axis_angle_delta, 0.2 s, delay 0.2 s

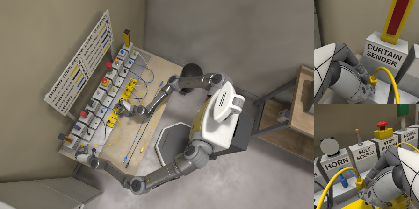R 688 88 99, 56 52 -64, 76 -64 14, 1, tips 16 37 134, 17 62 135, 7 48 68, -11 46 61. L 779 444 63, 46 -53 -71, -76 -65 -2, 2, tips 16 -37 134, 17 -61 135, 7 -49 68, -11 -47 60. Base. Camera 341 439 1580, 4 -34 -94, -91 -40 10

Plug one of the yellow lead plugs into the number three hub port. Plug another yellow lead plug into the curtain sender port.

right position: -0.2 -1.4 -1.8; gripper: 0.0; thumb: 0.4 3.2 -1.4; index: 0.7 -3.2 -1.6; middle: 0.0 0.0 0.0; ring: 0.0 -0.1 0.0
left position: 0.0 0.0 0.1; rotation: 0.35 -0.89 0.30 0.1; gripper: 0.0; thumb: 0.4 -3.3 -1.5; index: 0.6 3.2 -1.7; middle: 0.0 0.1 0.0; ring: 0.0 0.1 0.0
base: 0.0 0.0 0.0
